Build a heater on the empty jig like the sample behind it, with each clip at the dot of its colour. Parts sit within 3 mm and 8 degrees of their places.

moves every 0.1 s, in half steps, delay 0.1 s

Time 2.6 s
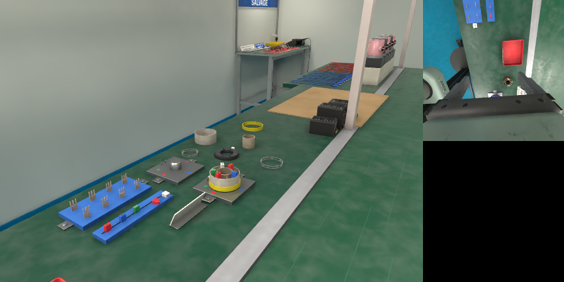C523 R418520333500600500582500443110e339433367

hold
B505500500
B518500500
B534500500
B545500499
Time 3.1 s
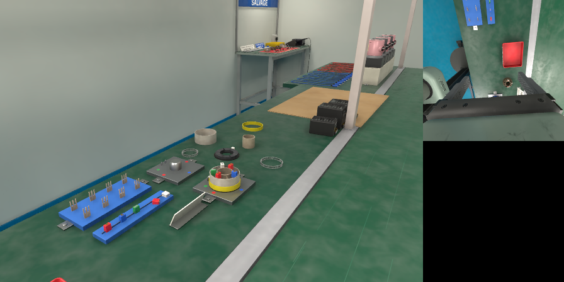C523 R421520337500600500582500443110e341433370

B547499499
B542499500
B530500500
B513500500
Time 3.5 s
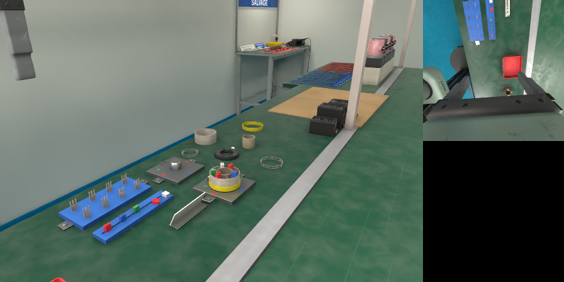C523 R433520353500600500582500443110e352433385

hold
hold
hold
hold
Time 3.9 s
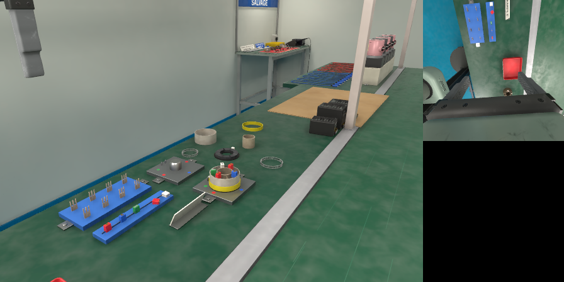C523 R433520354500600500582500443110e354433388

hold
R500502500
R500510500e500510500
R500522500e500522500
R500532500e500534500
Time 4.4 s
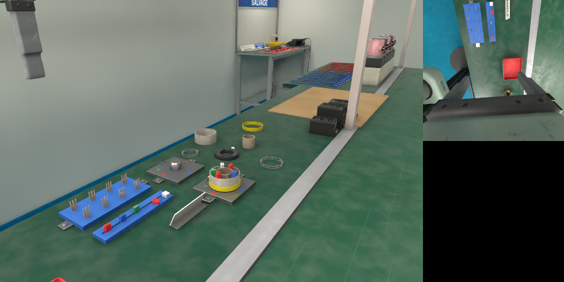C523 R433521354500600500582500443110e354433388

R500540500e500540500
R500548500e502542501
R500550500e504542499
R500546500e502540501
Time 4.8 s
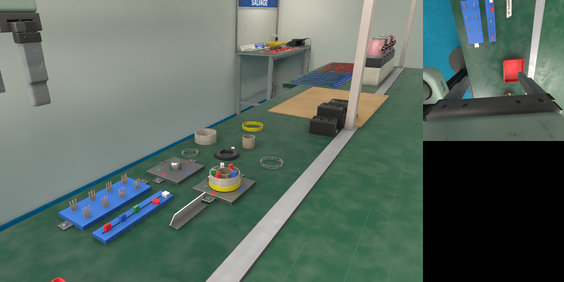C523 R433530354500600500582500443110e355442388

R500542500e500540500
R500540500e500540500
R500538500e498540499
R499538502e498540499
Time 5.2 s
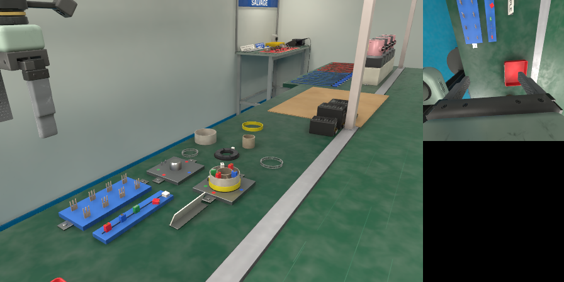C523 R433540354500600500582500443110e355451388

R500538500e500540500
R500540500e500540500
R500540500e500540500
R500540500e500540500
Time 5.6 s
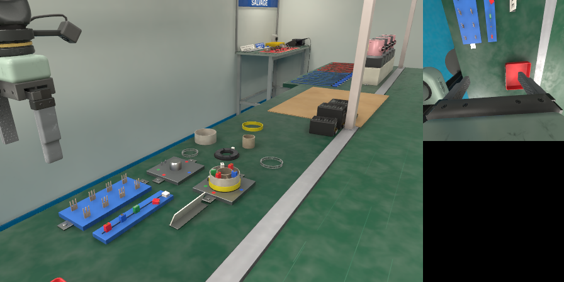C523 R433549354500600500582500443110e355460388

R500538500e500540500
R500540500e500540500
R500540500e500540500
R500538500e500540500
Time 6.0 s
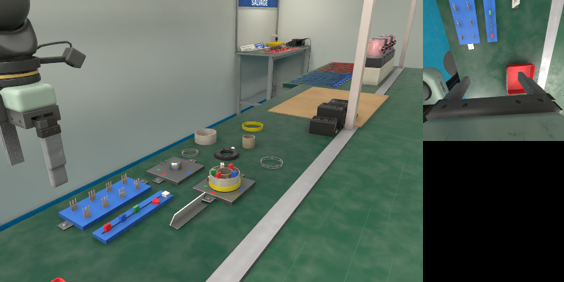C523 R433557354500600500582500443110e355469388

R500534500e497540501
R500526500e496538501
R500514500e496524499
hold
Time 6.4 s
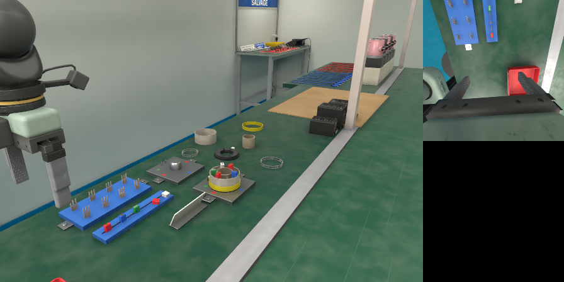C523 R433565354500600500582500443110e355477388

R500502500
hold
hold
hold
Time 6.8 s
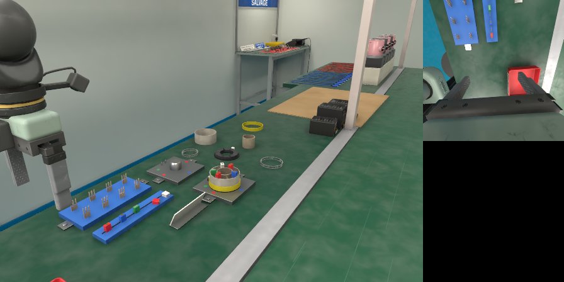C523 R433565354500600500582500443110e354478388

R514504522501504496478
R531508545504508493500
R545514566507510492500
R554516578508514490500
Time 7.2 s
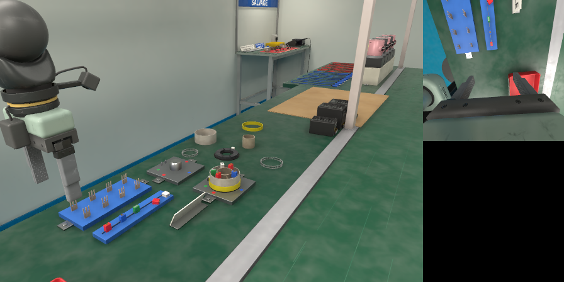C523 R438567361503600502579499439088e355479389

R559516588508516488500
R561516588508516488500
R561516588508514488500
R561516588508514488500
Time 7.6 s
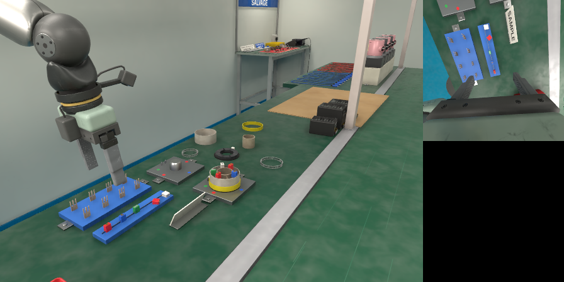C523 R451570380512599507572496430088e360480392

R559516588508516488500
R559516588508516488500
R559514588511514487500
R561516587510514489500
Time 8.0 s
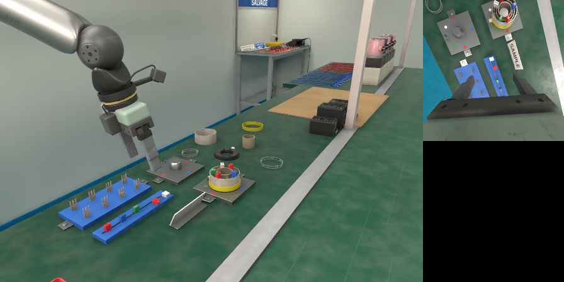C523 R465574400522597511562495422088e367483398

R561514587508516488500
R561514588508516488500
R559514586509514486500
R559516586509514486500
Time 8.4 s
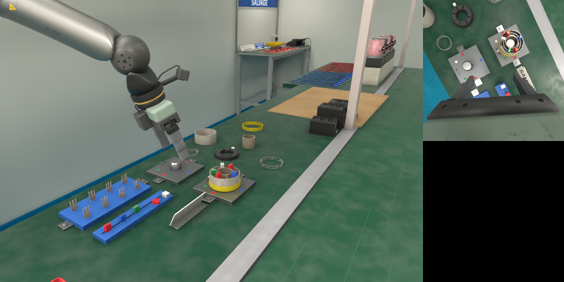C523 R479577419532594514552495415088e375488405

R559514586508514488500
R561514587508516488500
R561514587509516486500
R559514586509514486500
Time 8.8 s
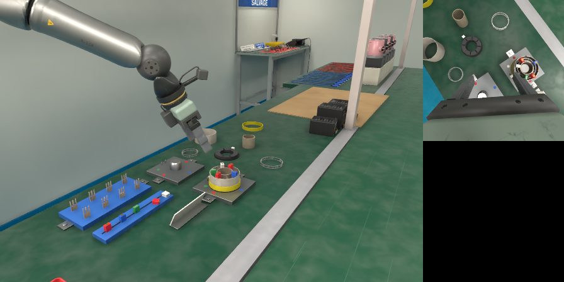C523 R492580438542589516541496409088e382496414

R560514584508514488500
R556516583508516488500
R549518572508514488500
R540520556506510489500
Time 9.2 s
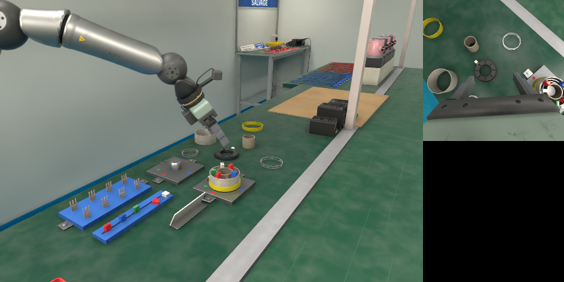C523 R505584457552584516530499405088e390507426

R525522532502506494500
R509524516
R503516503
hold
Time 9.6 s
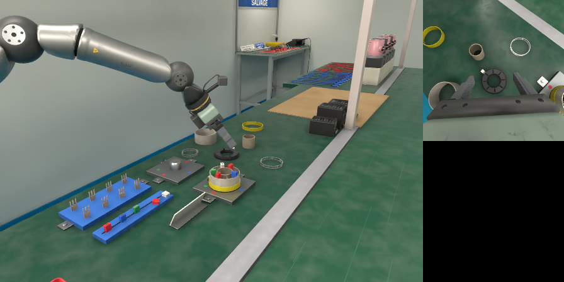C523 R510589463555582515527500404088e393514432

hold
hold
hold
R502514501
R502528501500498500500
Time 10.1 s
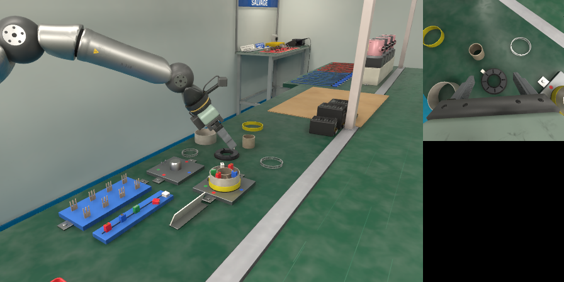C523 R510589463555582515527500404088e393515432

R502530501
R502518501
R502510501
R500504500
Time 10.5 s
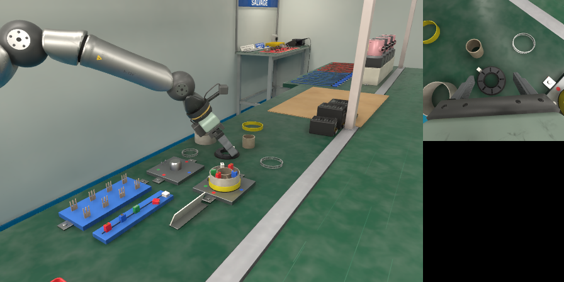C523 R510594463555582516528500404088e395517432

hold
hold
R502480507
R503464516501498504500
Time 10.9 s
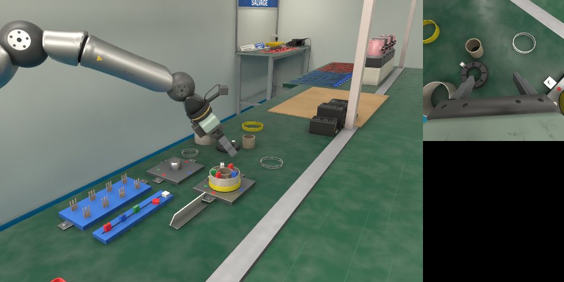C523 R510594463555582515528500404088e395517432

R505468535497498514500
R507488553493498521500
R506510557493498521500
R505526540495498515500
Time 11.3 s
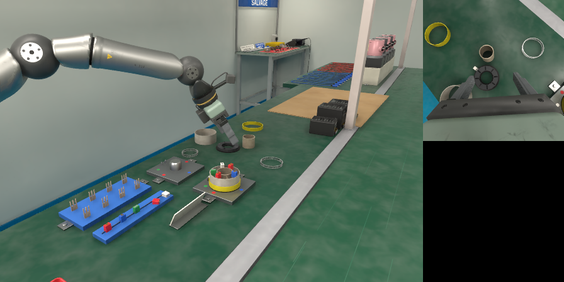C523 R511589473545588514529500404088e399524435

R503530522497498508500
R501524511
R501512503
hold
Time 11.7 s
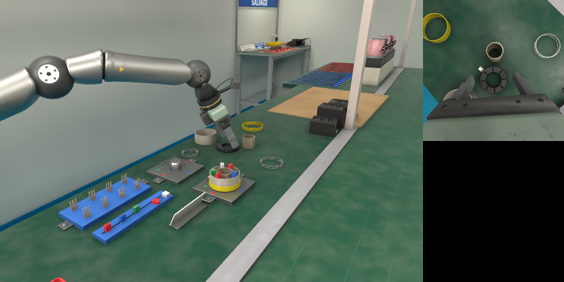C523 R512595477540591512530500405088e404536436

hold
hold
R500512500
R500520500500498500500
R500518500
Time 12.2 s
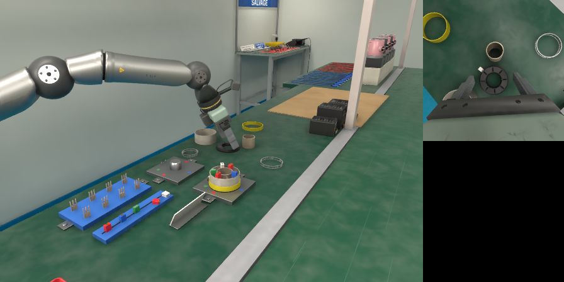C523 R512596477541591513530500405088e404536437

hold
R500502500
R500500500500500500475
hold
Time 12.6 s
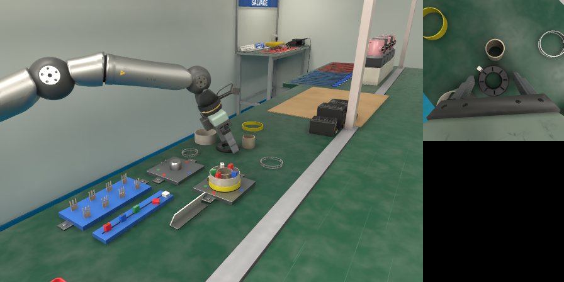C523 R512598477540591513531500405088e404537437

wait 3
R500500500500500500494
hold
hold
R500482500
R498462499
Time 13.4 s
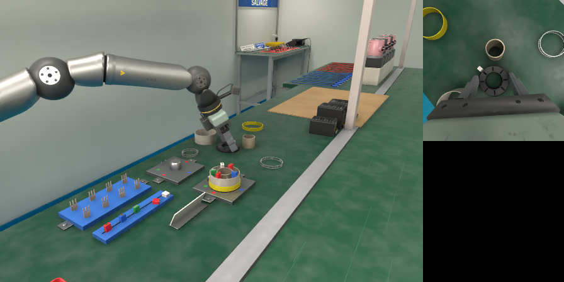C523 R512598477540591513531500405067e404537437

R497446497
R494444494500498500500
R487454487500490500500
R482472483500480500500
